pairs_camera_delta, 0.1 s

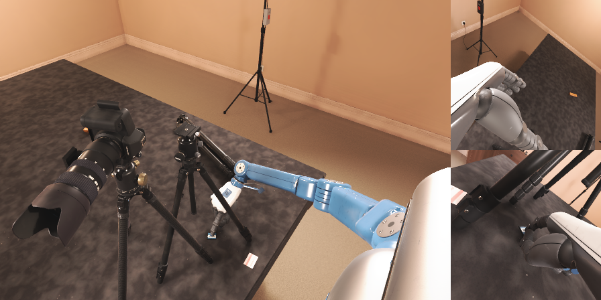R -8 344 1408, -11 82 56, -71 33 -62, 0, tips 47 111 134, 41 157 172, 7 57 91, -14 54 84, -31 53 78. L -521 -4 427, 19 -10 98, 92 -32 -21, 136, tips 21 15 175, 30 -148 177, 6 -149 178, -18 -150 173, -40 -147 146. Camera 1980, 1 -76 -65

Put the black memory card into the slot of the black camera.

R: position x=+17 y=-11 z=+15 rotation rx=+0.6 ry=+0.4 rz=-0.4 thumb thumb_x=+0 thumb_y=+0 thumb_z=+0 index index_x=-1 index_y=-4 index_z=+2 middle middle_x=+0 middle_y=+0 middle_z=+0 ring ring_x=+0 ring_y=+0 ring_z=+0 little little_x=+0 little_y=+0 little_z=+0 | L: position x=+0 y=+0 z=+0 rotation rx=+0.0 ry=+0.0 rz=+0.0
